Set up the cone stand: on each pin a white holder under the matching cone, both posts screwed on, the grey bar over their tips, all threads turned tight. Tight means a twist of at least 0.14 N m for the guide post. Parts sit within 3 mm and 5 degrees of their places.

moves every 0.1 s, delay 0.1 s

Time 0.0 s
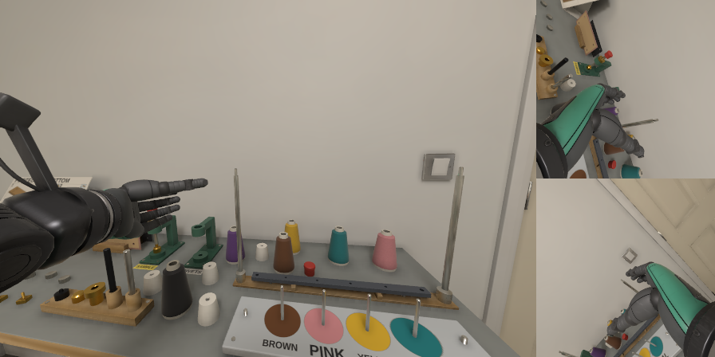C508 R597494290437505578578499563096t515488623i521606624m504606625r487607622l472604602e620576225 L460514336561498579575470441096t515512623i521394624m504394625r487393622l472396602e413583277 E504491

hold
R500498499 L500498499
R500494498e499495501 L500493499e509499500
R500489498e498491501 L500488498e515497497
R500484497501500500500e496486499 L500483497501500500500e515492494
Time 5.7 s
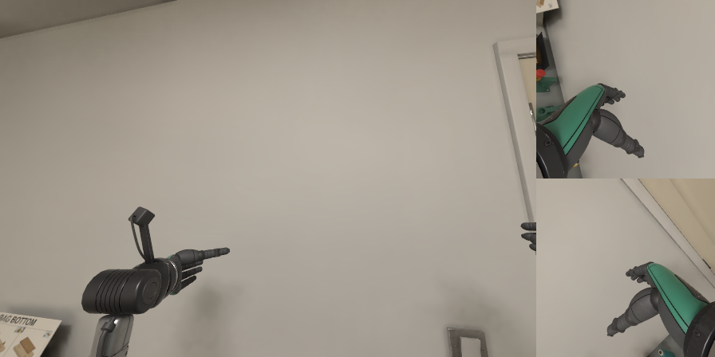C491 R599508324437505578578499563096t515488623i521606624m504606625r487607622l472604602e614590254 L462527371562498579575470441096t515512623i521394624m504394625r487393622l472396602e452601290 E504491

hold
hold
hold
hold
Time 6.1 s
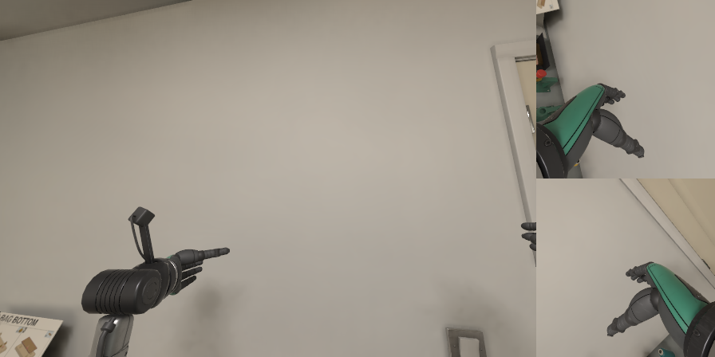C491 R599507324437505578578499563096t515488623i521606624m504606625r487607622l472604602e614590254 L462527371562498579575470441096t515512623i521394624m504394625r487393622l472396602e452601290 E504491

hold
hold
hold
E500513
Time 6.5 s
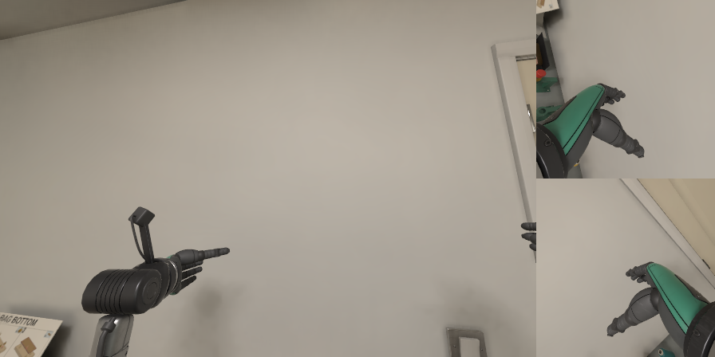C491 R599507324437505578578499563096t515488623i521606624m504606625r487607622l472604602e614590255 L462527371562498579575470441096t515512623i521394624m504394625r487393622l472396602e452601291 E504491

E500539
E500574
E500606
E500628
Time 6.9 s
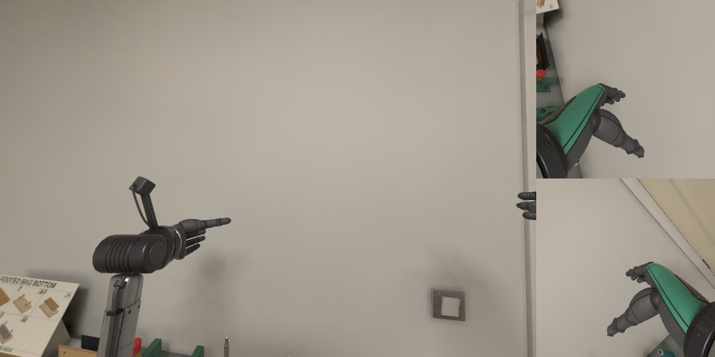C505 R599503323437505578578499563096t515488623i521606624m504606625r487607622l472604602e614585254 L462522370562498579575470441096t515512623i521394624m504394625r487393622l472396602e452597290 E504505

E500636
E500629
E500607
E500572
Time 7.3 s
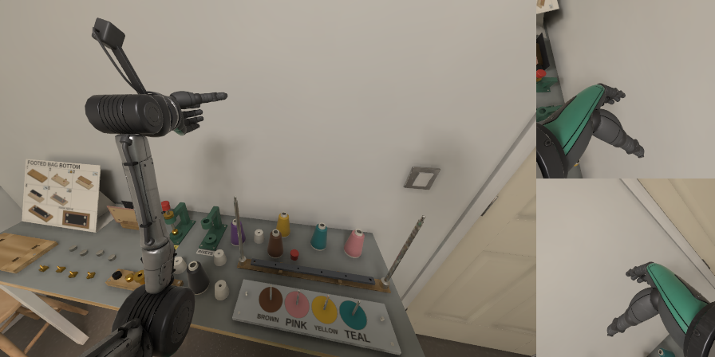C537 R599493325438505578578499562096t515488623i521606624m504606625r487607622l472604602e614576255 L462513372562498579574470441096t515512623i521394624m504394625r487393622l472396602e453587292 E504536

hold
hold
hold
hold
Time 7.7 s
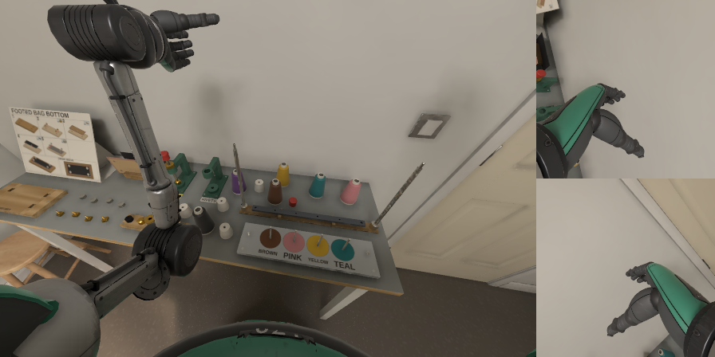C544 R599491326438505578578499562096t515488623i521606624m504606625r487607622l472604602e614574256 L463511374562498578574470441096t515512623i521394624m504394625r487393622l472396602e453585294 E504544

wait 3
Rm500498500
Ri498500500m500481499r500489501l500498501
Ri496500500m500456485r500458494l502476507
Ri495500500m502445462r502437467l506446496
Rm502460457r503450448l507440468
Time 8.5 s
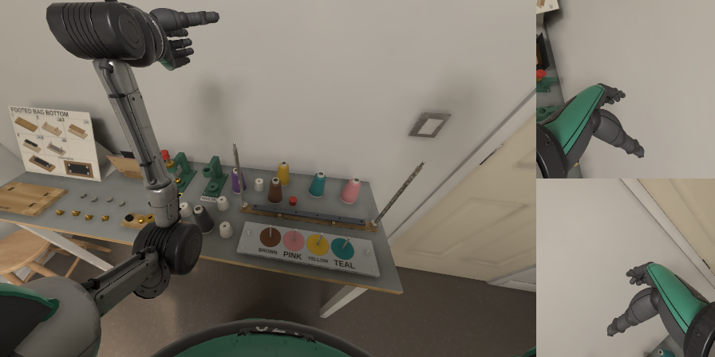C545 R599491326438505578578499562091t515488623i519605624m504583622r487589622l472597606e614574256 L463511374562498578574470440096t515512623i521394624m504394625r487393622l472396602e453585294 E504544

Ri498500500m502483470l505462455
Rl501489465
Rm500499494l500500486
Rm500500495r500501495l500501494
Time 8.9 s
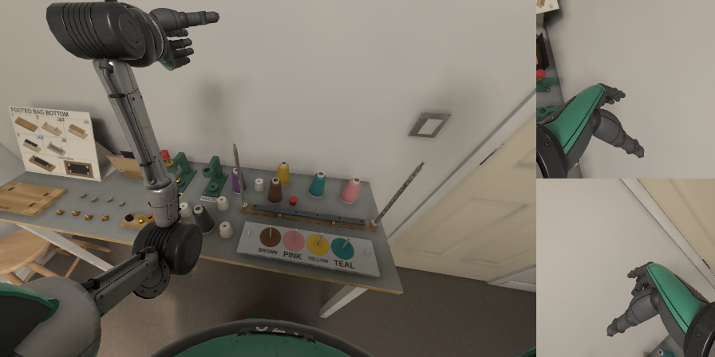C545 R599491326438505578578499562072t515488623i516605624m506544579r490539571l479538566e614574256 L463511374562498578574470440096t515512623i521394624m504394625r487393622l472396602e453585294 E504544

Lm500502500
Li498500500m500519499r500511501l500502501
Li496500500m500544485r500542494l502524507
Li495500500m502555462r502563467l506554496
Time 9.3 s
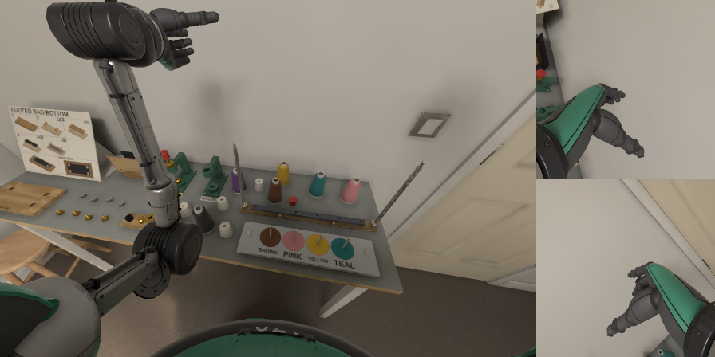C545 R599491326438505578578499562072t515488623i515606624m506544574r490540566l479539560e614574256 L463511374562498578574470440096t515512623i520394624m504407625r487401622l472398603e453585294 E504544

Lm502540457r503550448l507560468
Li498500500m502517470l505538455
Ll501511465
Lm500501494l500500486
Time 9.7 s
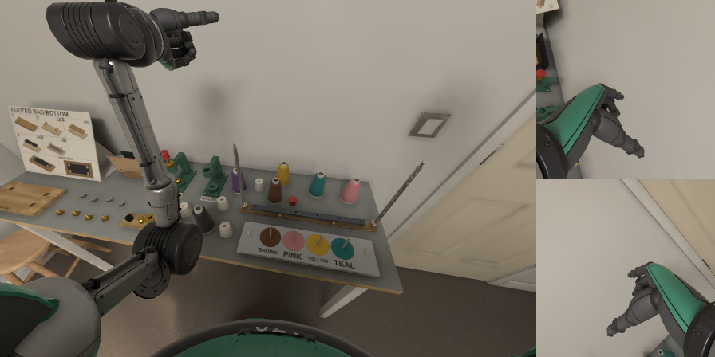C545 R599491326438505578578499562072t515488623i515606624m506544574r490540566l479539560e614574256 L463511374562498578574470441071t515512623i516396624m506456582r490460575l479462576e453585294 E504544

Li500501500m500500495r500499495l500499494
R494505503500499499500t500506501i500495501 L495506502500501501500t500494501i500506501e488504498
R485512509499498498500t500511501i500489501 L488515504499503502500t500489501i500511501e469509494
R474520515498496497500t500512501i500488501 L479526508498506504500t500488501i500514501e450512487
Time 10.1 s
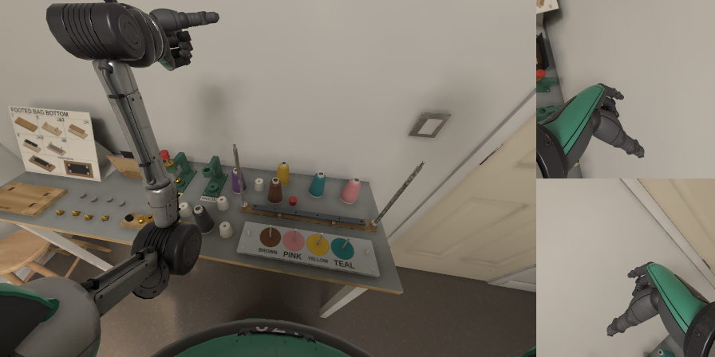C545 R598493327437505578578498563066t515491624i515602625m506544574r490540566l479539560e612575256 L461513374563499578574470440066t515509624i516399625m506457574r490460567l478461560e446587293 E504544

R466526519497494495500t500513500i500488500 L471534510497511507500t500487500i500512500e440511481
R462530521497493494500t500506501i500494501 L467540512496513508500t500494500i500506500e448510477
R462531522497493494500t500518500i500481500m500500497r500500497l501501498 L466542512496513508500t500494500i500503500
R463531521497494494500t500502500i500498500m501500500r500500499l500501500 L468543510497512508500t500495500i500505500m500500499r500500499l500499499
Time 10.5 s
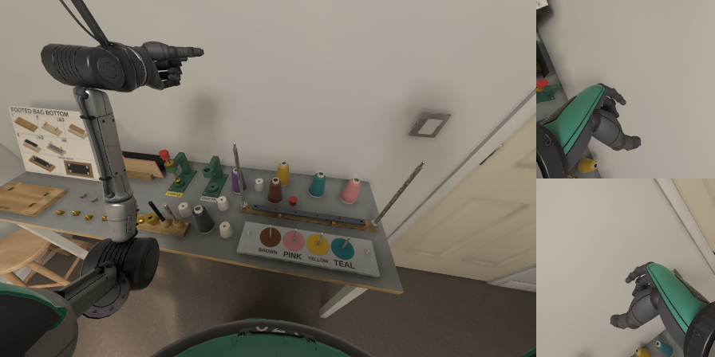C545 R583505335431513571572496570046t515505625i515588626m506544574r490540566l479539560e609581255 L450528378574509567567474430046t515496624i516413625m506457574r490460566l479461560e427591284 E504544

R464532521497494495500t500511499i500490499m500500499r500500499l500500499 L470545508497512508500t500498500i500501500m501500500r499500500
R463532520497493495500t500496500i500506500m500500502r500500501l500500501 L471546505497511508500m500500501r500501500
R463532518497493495500t500496500i500505500r500500501 L472547502497510508500m500500501r500500501l501500501
R462533515498494495500m500500501 L473548499497511508500
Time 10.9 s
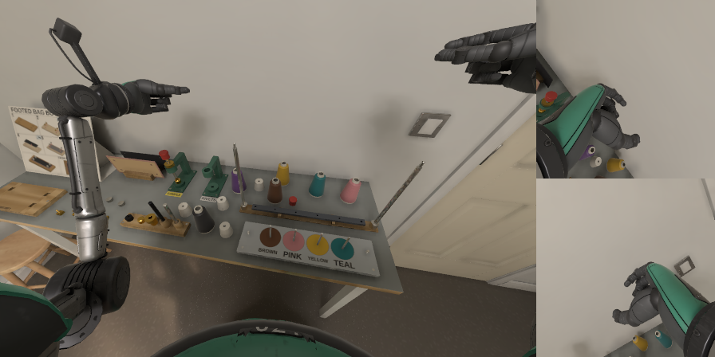C545 R567519343426521564564493577036t515512625i515582626m506543574r490540565l479539559e605585255 L437547380582521553557478421042t515493624i516414625m506457575r490460566l478460559e417594274 E504544

R462535513498495495500 L475548496496514509500
R463536510497494495500 L478548494495515510500r500500499
R463536507497493494500 L480548492496514510500r500500499
R463537504497493494500 L481548489496513510500
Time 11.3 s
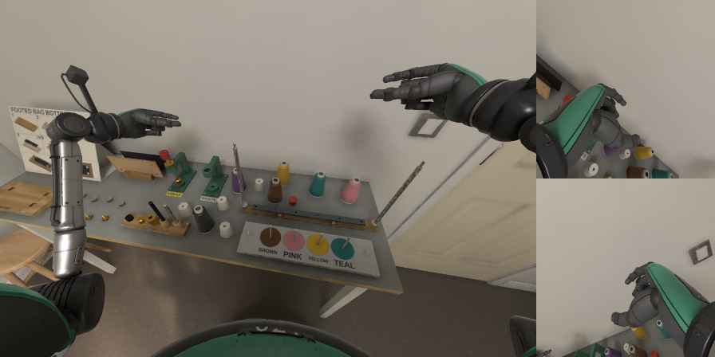C545 R553532348423528557558492581042t515508625i515586626m506543574r490540566l479539560e602588254 L429566378587533537545480413043t515493624i516414625m506457575r490460567l479461560e412594269 E504544

R464538502497493494500 L482549487496513509500
R465538499496492494500 L482549487496513509500
R465539497496493494500e496505494 L482549487497513509500
R465539495497493494500e494506493 L483549487497512509500
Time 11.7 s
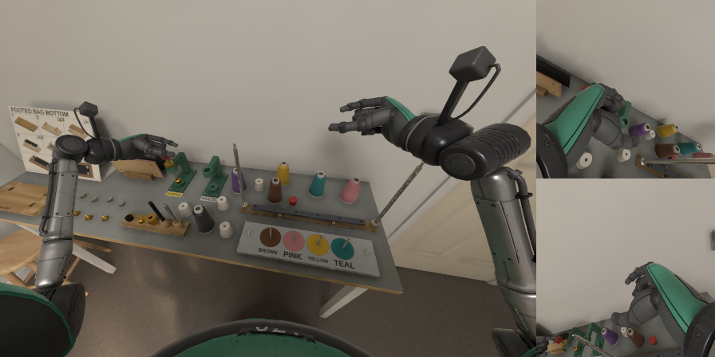C545 R537549348420537547547491588042t515508625i515586626m506543574r490540566l479539560e599592252 L420587373587546518530480407043t515493624i516414625m506457575r490460566l479461560e407593265 E504544

R465539494497493494500e492508494 L483549487496512509500
R466540494497493494500 L483549487496513509500
R466540495497494494500 L483548488497513508500
R465540495497494495500 L485545489497513509500
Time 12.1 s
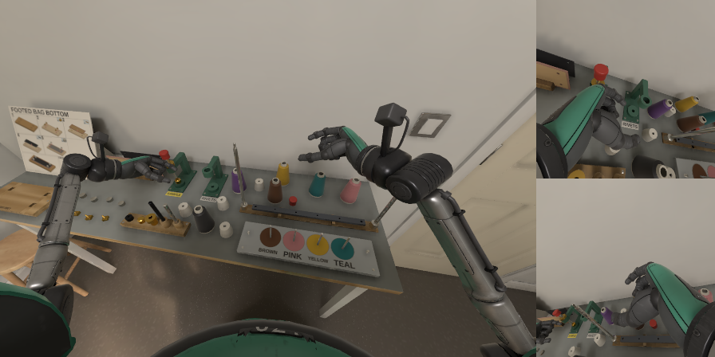C545 R520568345420547536536491593042t515508625i515586626m506543574r490540566l479539560e594596249 L412611366581558497513477403043t515493624i516414625m506457575r490460566l479461560e403590265 E504544

R465539494497493495500 L488539490496513510500
R465539494497493494500 L494534491497511508500
R466539494497494494500 L501532491498507506500
R466539494497494495500 L505524493499504503500
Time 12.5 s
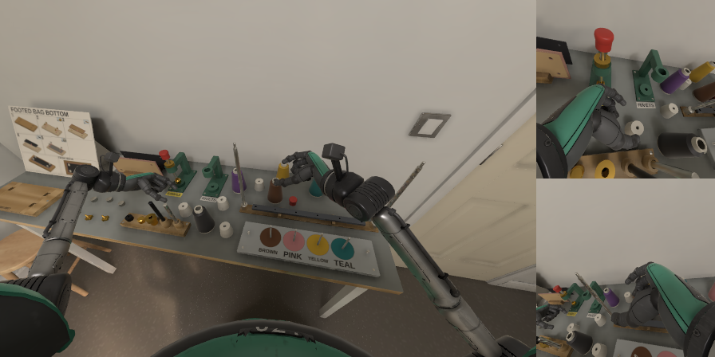C545 R505586342421555526527492596042t515508625i515586626m506543574r490540566l479539560e587600248 L408628361573566481499474404043t515493624i516414625m506457575r490460566l479461560e403588269 E504544

R465539494497493495500 L503511496
R465539494498493495500e484505506 L500501500500500501500
R465539494497494494500e483505506
R465540494497494494500e481505506
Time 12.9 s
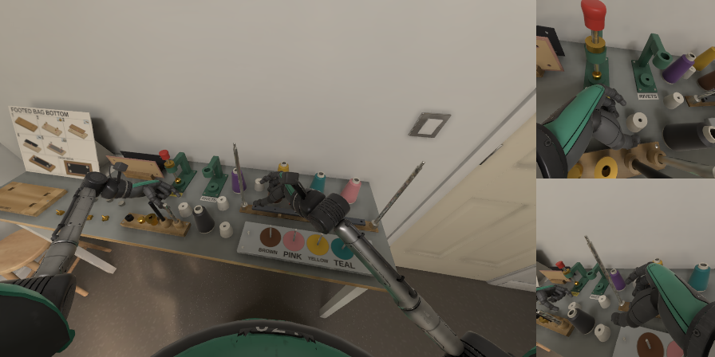C545 R490603339423562516517494598042t515508625i515586626m506543574r490540566l479539560e580602250 L408633359571568479498473404043t515493624i516414625m506457575r490460566l479461560e404588269 E504544

R465539495497494495500
R466538495497493494500
R467536495496491493500
R470533495497493494500
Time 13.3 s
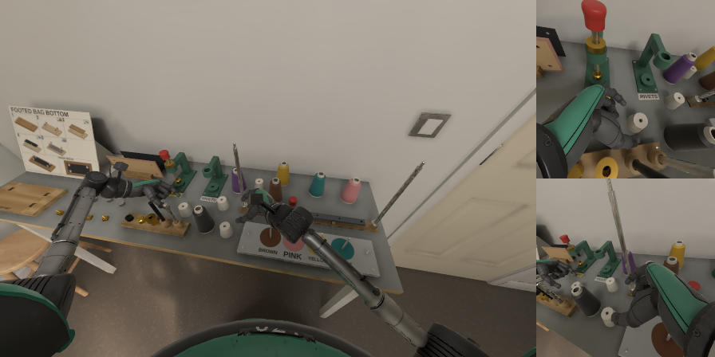C545 R475620336428569506506498600042t515508625i515586626m506543574r490540566l479539560e571604254 L408633360570568479498473404043t515493624i516414625m506457575r490460566l479461560e404588269 E504544

R475529496499497497500
R484520496500499499500
R493508497
R499501499
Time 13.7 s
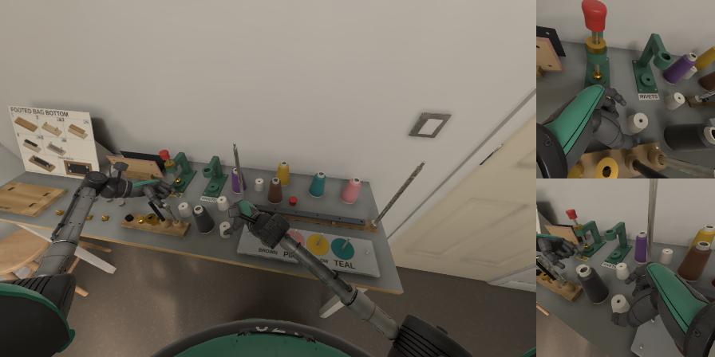C545 R466630334431572501501500600042t515508625i515586626m506543574r490540566l479539560e565605255 L408633359570568479498473404043t515493624i516414625m506457575r490460566l479461560e404588269 E504544

hold
L501500500
hold
hold
R500501500
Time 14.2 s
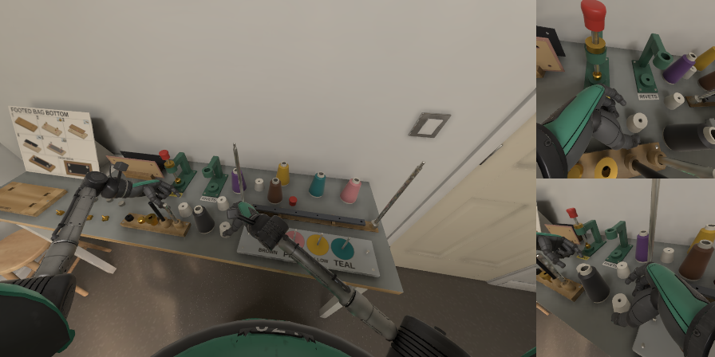C545 R466631334431572501501500600042t515508625i515586626m506543574r490540566l479539560e565605255 L409633360570568479498473404043t515493624i516414625m506457575r490460566l479461560e404589269 E504544

R498508501t500504500i500496500
R495516503
R492520503i500495500
R492521502t500503500i500495500
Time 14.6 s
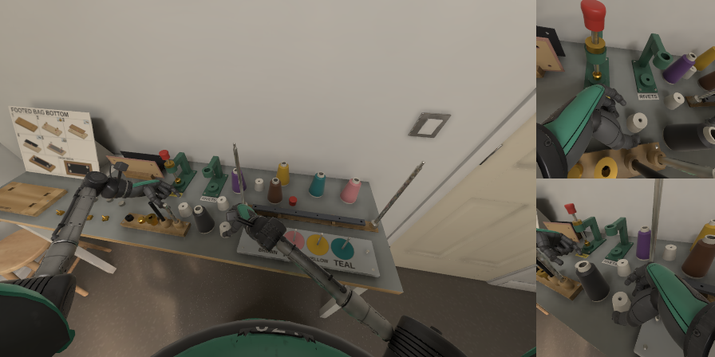C545 R464635335431572501501500600037t515511625i515583626m506543574r490540566l479539560e563605255 L409633360570568479498473404043t515493624i516414625m506457575r490460566l479461560e404589269 E504544

R493519501t500503500i500495500
R495515500t500503500i500495500
R498508500t500503500i500495500
Rt500504500i500495500
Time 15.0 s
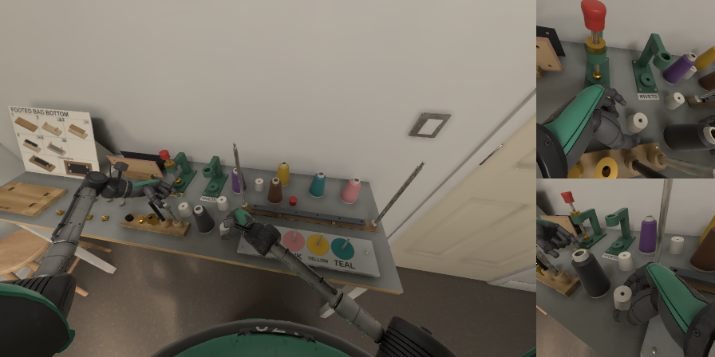C545 R462643335431572501501500600030t515514625i515576626m506543574r490540566l479539560e559605254 L409633360570568479498473404043t515493624i516414625m506457575r490460566l479461560e404589269 E504544

Rt500504500i500495500
R500500500t500504500i500495500
Rt500505500i500495500
Rt500505500i500494500
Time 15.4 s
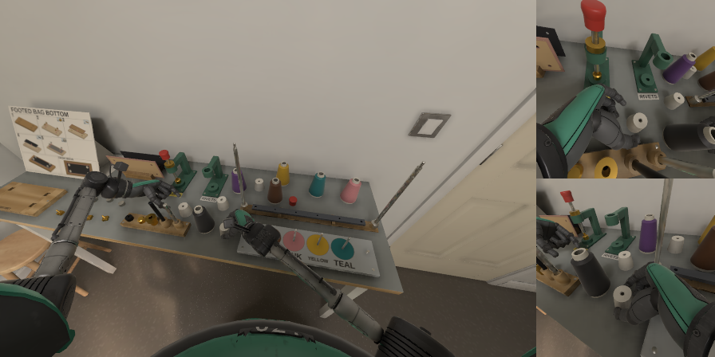C545 R462643335431572501501500600024t515518625i516571626m506543574r490540566l479539560e559605254 L409633360570568479498473404043t515493624i516414625m506457575r490460566l479461560e404589269 E504544

Rt500504499i500496499
Rt500510498i501490497m500500497r500500498l500500498
Rt501517496i502484495r500500497
Rt501518496i502483495m500500497l501500497
Rt501518496m500500497r500500497
Ri502483495m500500497r500500497l501501498
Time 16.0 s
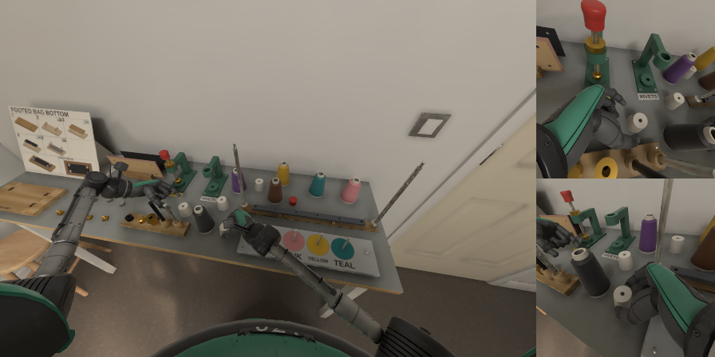C545 R462643335431572501501500600021t515520624i515569625m506544571r490540563l479539557e559605254 L409633360570568479498473404043t515493624i516414625m506457575r490460566l479461560e404589269 E504544

Rm500500497r500500497l500500498
Rm500500497r500500497l500500498
R501497500
R503487501500501500500m500500497r500501497l500501498e505499502
R507475501500503500500e507500501
